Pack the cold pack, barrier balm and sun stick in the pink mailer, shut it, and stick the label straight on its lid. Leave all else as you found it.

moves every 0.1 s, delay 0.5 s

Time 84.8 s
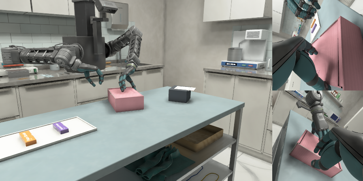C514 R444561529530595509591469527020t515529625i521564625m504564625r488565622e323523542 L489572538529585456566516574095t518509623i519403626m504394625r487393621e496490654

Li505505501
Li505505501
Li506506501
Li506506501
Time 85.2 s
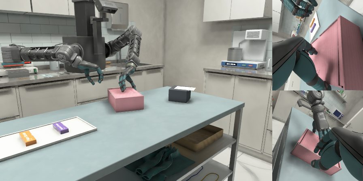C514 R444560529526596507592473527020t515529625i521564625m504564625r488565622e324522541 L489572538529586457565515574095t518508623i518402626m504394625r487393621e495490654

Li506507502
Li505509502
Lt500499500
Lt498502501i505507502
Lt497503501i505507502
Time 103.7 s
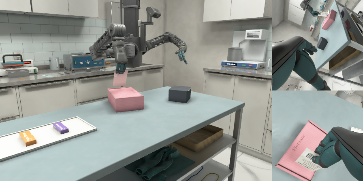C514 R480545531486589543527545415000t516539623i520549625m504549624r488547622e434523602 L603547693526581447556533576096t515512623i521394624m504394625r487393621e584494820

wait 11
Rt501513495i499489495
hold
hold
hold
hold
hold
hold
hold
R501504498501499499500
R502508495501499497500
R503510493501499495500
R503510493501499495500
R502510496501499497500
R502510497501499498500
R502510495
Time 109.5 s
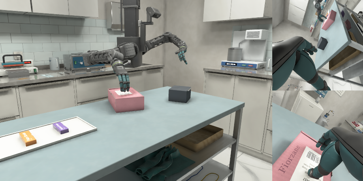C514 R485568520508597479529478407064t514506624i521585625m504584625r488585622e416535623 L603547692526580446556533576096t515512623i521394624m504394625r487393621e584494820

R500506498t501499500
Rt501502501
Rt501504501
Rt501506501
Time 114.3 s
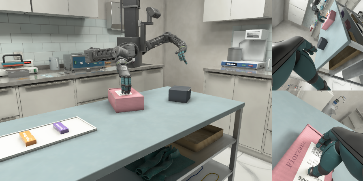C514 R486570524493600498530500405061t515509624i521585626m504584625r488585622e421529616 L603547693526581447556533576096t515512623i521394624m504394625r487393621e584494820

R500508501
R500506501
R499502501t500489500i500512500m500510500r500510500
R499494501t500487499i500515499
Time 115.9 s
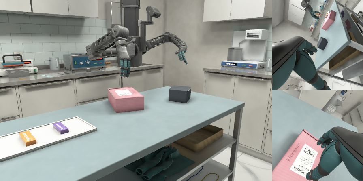C514 R484544528488598518528520406080t515499624i521595626m504594625r488594622e428521608 L603547692526580447556533576096t515512623i521394624m504394625r487393621e584494820

hold
hold
hold
hold
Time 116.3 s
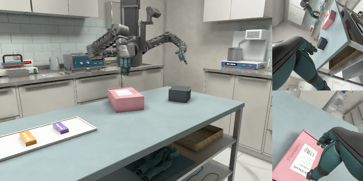C514 R484544528488598518528521406080t515499624i521594626m504594625r488594622e428521608 L603547693526581447556533576096t515512623i521394624m504394625r487393621e584494820

hold
hold
hold
hold
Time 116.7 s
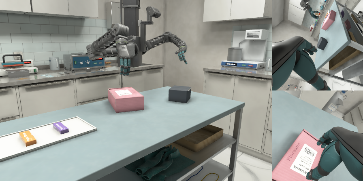C514 R484543528488598518528521406080t515499624i521594626m504594625r488594622e428521608 L603547693526581447556533576096t515512623i521394624m504394625r487393621e584494820

hold
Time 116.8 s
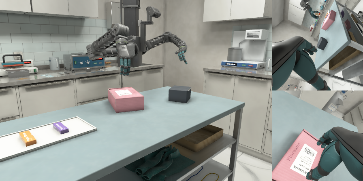C514 R484543528488598518528521406080t515499624i521594626m504594625r488594622e428521608 L603547693526581447556533576096t515512623i521394624m504394625r487393621e584494820

hold
hold
hold
hold
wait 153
done
